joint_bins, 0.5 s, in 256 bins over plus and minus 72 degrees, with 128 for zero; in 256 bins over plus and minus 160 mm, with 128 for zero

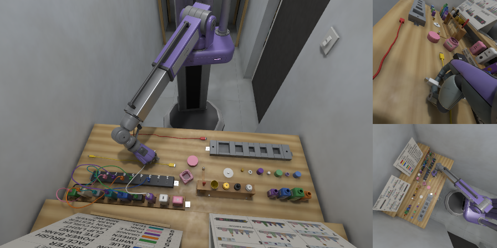R joints 36 75 231 33 -83 -91, 627 -302 -1, -17 3 -98, 62 78 -8, 0, tips 18 37 104, 19 57 103, 7 32 70, -8 28 65, -17 31 57. Torso joints 692. Base. Camera 1027 -141 891, -55 4 -83, 9 100 -2

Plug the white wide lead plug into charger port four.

114 131 123 85 129 161 0 128 128 128 128 128 128 128 128 128 128 128 128 128 128 128 128 128 128 128
